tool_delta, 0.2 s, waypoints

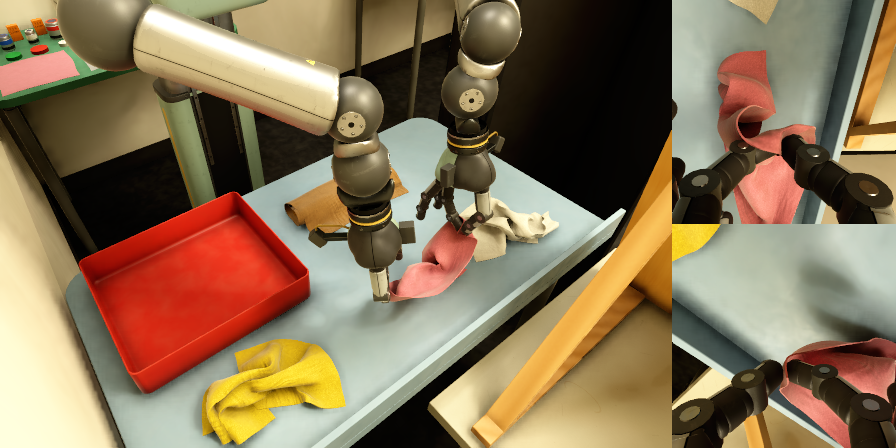R 66 589 444, 17 98 -10, 8 8 99, 0, tips 0 -9 144, 23 80 144, 0 8 146, -23 80 144. L 209 556 555, 11 98 -15, 62 -19 -76, 0, tips 0 6 146, 23 -77 145, 0 -10 148, -23 -78 145. Base. Camera 714, -1 70 71, 100 2 0

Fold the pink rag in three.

R500503481500502488501t500505498i500498500m500493497r500499501 L502497485501500502500t500488494i500500500m500520491r500500500 B500500500
